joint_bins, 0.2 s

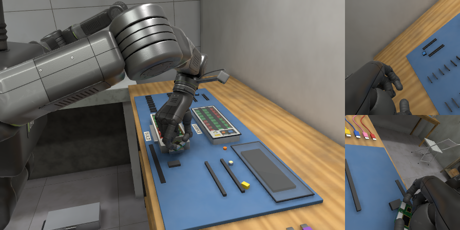R joints 120 5 -120 78 -52 108 24, 454 -85 50, 1 -10 -99, -77 -64 6, 19, tips 17 23 107, 17 69 108, 7 44 64, -10 41 58, -22 41 52. L joints 146 89 -113 108 87 -76 17, 459 458 164, 0 0 -100, -100 4 0, 8, tips 17 -30 106, 18 -64 108, 7 -43 74, -9 -40 66, -22 -39 59. Torso joints 169. Base. Camera 330 -665 407, 17 90 -41, 98 -21 -5

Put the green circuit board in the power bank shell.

124 125 129 113 141 129 147 10 128 128 128 128 128 128 128 128 128 128 128 128 128 128 128 128 128 128 128 128 128 128 21 128 128 128 128 128 128 128 128 128 128 128 128 128 128 128 128 128 128 128
